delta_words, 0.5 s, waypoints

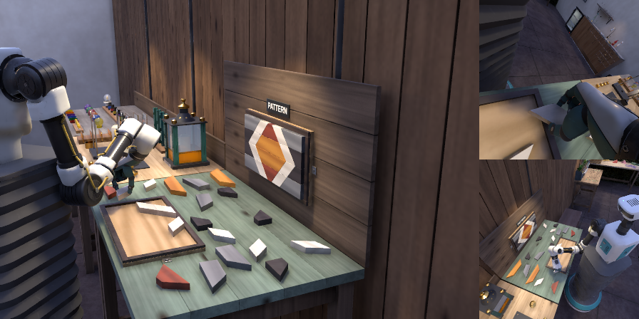R -418 555 1609, -2 100 1, -91 -3 41, 23, tips 15 19 124, 16 70 126, 7 45 62, -10 42 56, -22 42 51. Base. Camera 622, 0 27 96, 100 1 0

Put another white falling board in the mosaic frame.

R right 15 near 120 ccw 2 close 15t502523494i503477493m500499501r500500500l500500500
